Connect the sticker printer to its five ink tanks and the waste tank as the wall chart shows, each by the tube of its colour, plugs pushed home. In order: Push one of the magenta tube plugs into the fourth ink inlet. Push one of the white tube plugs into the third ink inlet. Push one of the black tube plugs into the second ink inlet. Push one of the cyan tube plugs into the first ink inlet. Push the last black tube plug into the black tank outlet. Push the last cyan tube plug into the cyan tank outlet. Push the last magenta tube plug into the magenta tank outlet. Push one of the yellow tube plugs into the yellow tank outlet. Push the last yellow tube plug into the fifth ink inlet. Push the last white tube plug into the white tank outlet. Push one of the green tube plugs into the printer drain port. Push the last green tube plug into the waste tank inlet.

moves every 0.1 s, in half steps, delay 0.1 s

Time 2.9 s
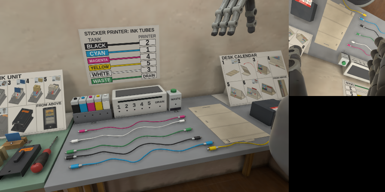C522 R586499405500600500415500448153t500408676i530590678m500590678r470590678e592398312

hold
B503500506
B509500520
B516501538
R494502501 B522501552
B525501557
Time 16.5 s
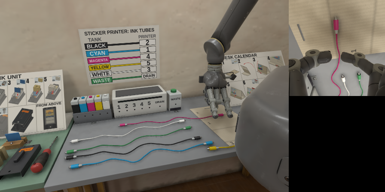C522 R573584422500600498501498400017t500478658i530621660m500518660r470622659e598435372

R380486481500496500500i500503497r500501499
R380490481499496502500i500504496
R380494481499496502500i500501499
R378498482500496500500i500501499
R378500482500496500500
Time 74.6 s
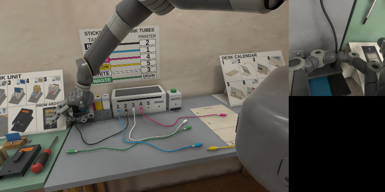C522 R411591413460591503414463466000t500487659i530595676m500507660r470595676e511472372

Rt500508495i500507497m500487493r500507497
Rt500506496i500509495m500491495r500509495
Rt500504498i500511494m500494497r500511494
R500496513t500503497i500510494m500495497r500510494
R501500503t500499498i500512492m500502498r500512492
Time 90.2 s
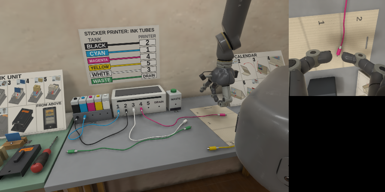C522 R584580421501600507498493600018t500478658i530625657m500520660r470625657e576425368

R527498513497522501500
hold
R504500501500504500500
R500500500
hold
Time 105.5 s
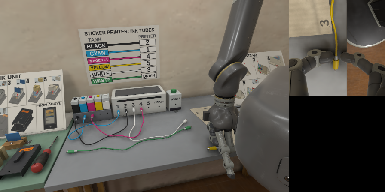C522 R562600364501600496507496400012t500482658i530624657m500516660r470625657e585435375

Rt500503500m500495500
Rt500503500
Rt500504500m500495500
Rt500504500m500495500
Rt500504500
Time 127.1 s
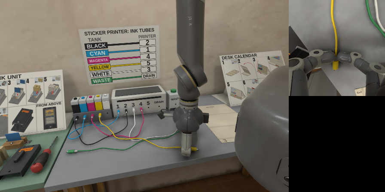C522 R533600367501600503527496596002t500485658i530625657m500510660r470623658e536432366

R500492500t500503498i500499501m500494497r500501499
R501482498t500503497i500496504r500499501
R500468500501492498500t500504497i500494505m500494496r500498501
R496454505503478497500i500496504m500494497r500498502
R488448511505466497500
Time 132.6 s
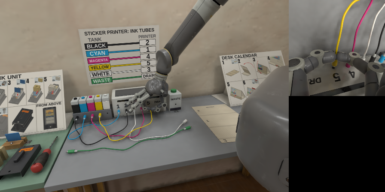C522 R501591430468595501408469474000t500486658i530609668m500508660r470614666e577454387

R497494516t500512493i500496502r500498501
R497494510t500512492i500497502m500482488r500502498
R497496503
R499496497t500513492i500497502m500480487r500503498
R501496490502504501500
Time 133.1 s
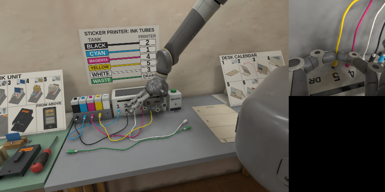C522 R501590430467595502409469474000t500486659i530604672m500508660r470607671e577453386

R504498480502510501500t500514491m500479486r500504497
R503498476502512501500
R503498478502512501500t500515491i500498501m500478485r500501499
hold
R501500496t500516490i500497501m500476483r500503498
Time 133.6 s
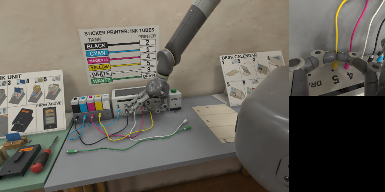C522 R501590425467594507407469481000t500487658i530601674m500507660r470606671e574447384

hold
Ri500497501r500503498
Ri500497501
R501500504492496498500
R501500511487494496500
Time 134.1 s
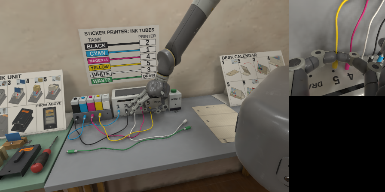C522 R502590424468594506407469481000t500487658i530596675m500508660r470606672e574447384

R503500516482492496500
R500498515482490496500
R501498515482492496500
R499500510
R498504508496498499500
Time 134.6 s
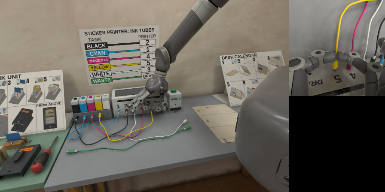C522 R502590428471595489407469479000t500488658i530595676m500508661r470605672e577456388

R498504508
R497506510
R497506510
R497502510
R499498510506500502500
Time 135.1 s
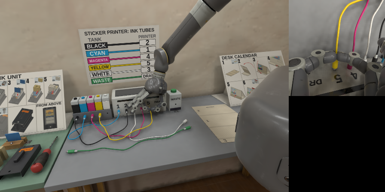C522 R501591430472595488407470479000t500488658i530595676m500508661r470606672e576459389

R499498510510502501500
R499496510512502502500
R498494512516500503500
R498494512516498503500
R498494512515500505500
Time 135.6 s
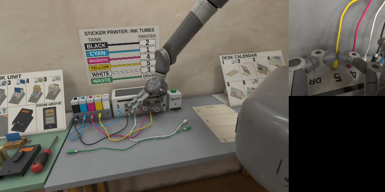C522 R501591431469595498408470475000t500487659i530595676m500508661r470605672e576456388

R500492515
R499490516506500502500
R498490518
R498490520
hold
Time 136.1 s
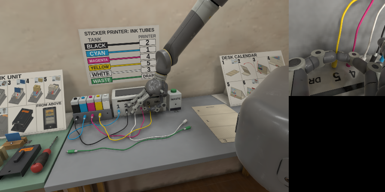C522 R501591431468595502408470474000t500487659i530595676m500508661r470605672e576455387

hold
hold
hold
R501490511
R501490509
R502488507
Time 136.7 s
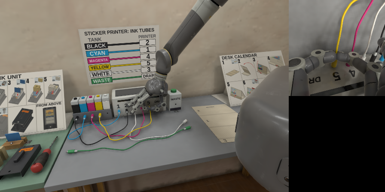C522 R501591431468595502408470474000t500487659i530595676m500507661r470605672e577454387

hold
R501490511
R500490513
R500490515
R499490516
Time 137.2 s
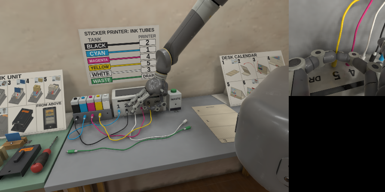C522 R501590431468595502408469474000t500487660i530595676m500508661r470605672e577454387

R498492518t500517488i500499501m500475482
R500492519
hold
R499490516
hold
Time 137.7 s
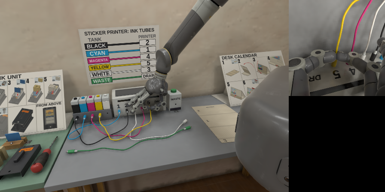C522 R501590433468595502408469474000t500487660i530595676m500507661r470605672e577455387

hold
R501496504502500501500t500516488i500501499m500477483r500504497
R501498498t500508493i500512494m500488490r500505496
R501498496t500497497i500524486m500504497r500512491
R501498496501500498500t500491499i500522486m500512499r500520484
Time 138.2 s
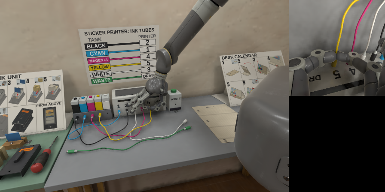C522 R501591433468595502408469474000t500486660i530601674m500507661r470605672e577455387

Rt500490500i500519486m500514500r500520484
Rt500493500i500510492m500511501
Ri500506495m500504501r500508493
R501498498500502500500t500500499i500502498
R507484490500504500500r500505496
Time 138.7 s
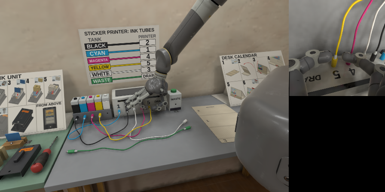C522 R501590432469595502408470474020t500478658i530624658m500520660r470622660e576454387

R515468478499510497500
R527460462500522494500r500502498
R540462448499532491500
R557470432495542488500
R574480425493550487500
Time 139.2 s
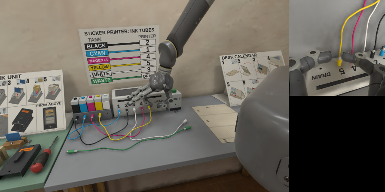C522 R509582423474596507404474494019t500478657i530625657m500520660r470625656e574440380

R583490432492554485500
R587498444490556484500
R583500463488556486500
R574500484487554488500
R559502498488546490500
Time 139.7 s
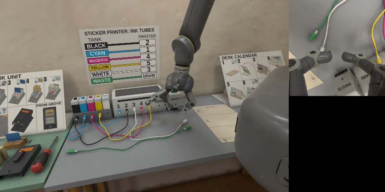C522 R532580408490599508412488546019t500478657i530625657m500520660r470625657e564423366

R542502505490538493500
R528500505491528495500
R516500503493520496500
R506500502497512497500
R499500502
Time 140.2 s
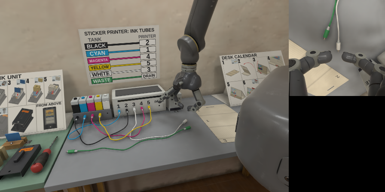C522 R541580409497600502429496570019t500478657i530625657m500520660r470625657e564423366

hold
hold
R499520502500498500500
R498540506500494500500
R496552511500492500500
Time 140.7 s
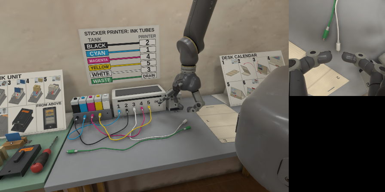C522 R541583409497600502428497570019t500478657i530625657m500520660r470625657e563424367

R498552514500492500500
R498550508
R499544504502498501500
R500534500502498501500
R500524500
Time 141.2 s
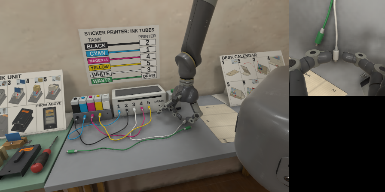C522 R541596411497600502425497566019t500478657i530625657m500520660r470625657e560435376

R494516494
R487508488
R486502483
R490500486t500504501m500495500
hold
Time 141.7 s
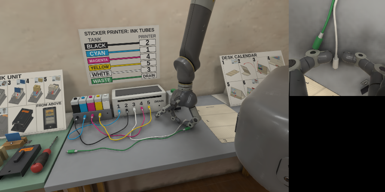C522 R538599409497600503425496566019t500478657i530625657m500520660r470625657e557438377

R501500503t500504500m500494499
R503502505t500504500m500494500
Rt500504500m500495500
Rm500495500
Rt500504500m500495500
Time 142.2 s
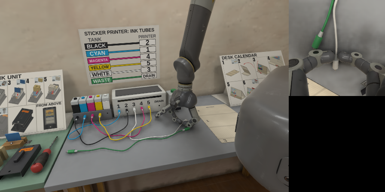C522 R538600409497600502425496566005t500484658i530625657m500512660r470625657e557438377

Rt500504500m500496500
Rt500500499m500499499
Rt500503498i500498502m500494497r500497502
Ri500495504r500495504
R500498500t500504498m500494497r500494505
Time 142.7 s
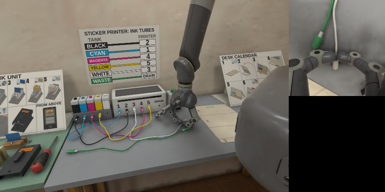C522 R538600409497600502425496566000t500486658i530624658m500509660r470623658e557438377

R500488500i500496503
R501476498i500497503r500496503
R501458498
R500442494500496500500i500497502
R494426479502492501500i500501499
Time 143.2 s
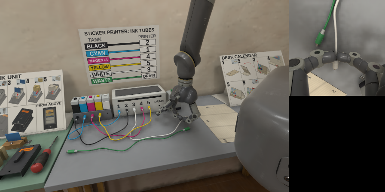C522 R538593409497600503425496566000t500486658i530618663m500508660r470617663e558434374

R487418460504488501500
R479418435504484501500i500499500
R470424415504480501500
R458436401503478503500
R447452395503476503500
